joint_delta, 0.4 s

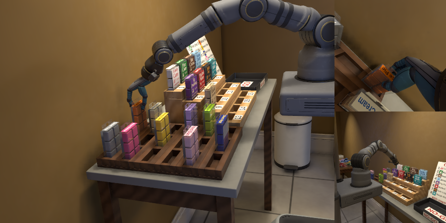R joints -32 59 -16 62 -8 27 35, 649 220 889, 0 0 -100, 100 -3 0, 19, tips 13 25 104, 18 56 105, 4 57 105. Torso joints 572. Base. Camera 128 1277 1259, 35 -88 -32, -94 -33 -10

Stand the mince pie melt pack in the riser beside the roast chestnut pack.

R609402643490523568261485t501511497i500492498m500494498 B500500500
